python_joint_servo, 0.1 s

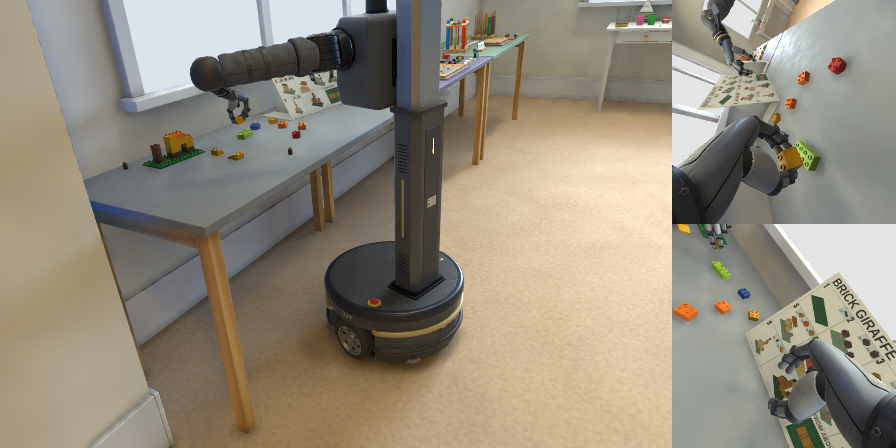R joints 88 58 -86 103 90 -56 0, 557 -203 903, 0 0 -100, 70 71 0, 46, tips 15 16 124, 23 77 126, 6 77 125, -10 40 66, -21 40 59. L joints 81 72 -92 104 119 -43 -78, 519 258 845, 37 -9 -92, -4 99 -11, 26, tips 15 -25 124, 23 -66 125, 5 -65 125, -10 -42 56, -22 -41 51. Torso joints 590. Base. Camera -1044 1208 1266, 67 -60 -44, -69 -72 -6
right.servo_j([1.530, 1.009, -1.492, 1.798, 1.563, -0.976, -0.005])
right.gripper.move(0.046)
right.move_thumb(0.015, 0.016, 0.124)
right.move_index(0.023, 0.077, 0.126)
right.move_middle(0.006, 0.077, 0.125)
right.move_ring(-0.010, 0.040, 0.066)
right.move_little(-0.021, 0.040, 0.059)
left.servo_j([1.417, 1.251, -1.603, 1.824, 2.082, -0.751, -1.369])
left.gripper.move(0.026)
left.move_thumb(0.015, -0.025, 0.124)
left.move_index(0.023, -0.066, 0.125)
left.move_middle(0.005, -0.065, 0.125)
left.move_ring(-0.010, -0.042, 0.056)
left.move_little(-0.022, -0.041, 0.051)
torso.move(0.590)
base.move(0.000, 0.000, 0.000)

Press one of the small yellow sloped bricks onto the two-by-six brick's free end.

right.servo_j([1.532, 1.009, -1.492, 1.798, 1.564, -0.978, -0.005])
left.servo_j([1.520, 1.286, -1.727, 1.878, 1.818, -0.563, -0.948])
left.gripper.move(0.011)
left.move_thumb(0.018, -0.055, 0.113)
left.move_index(0.021, -0.050, 0.120)
left.move_middle(0.006, -0.052, 0.119)
left.move_little(-0.021, -0.041, 0.051)
torso.move(0.588)
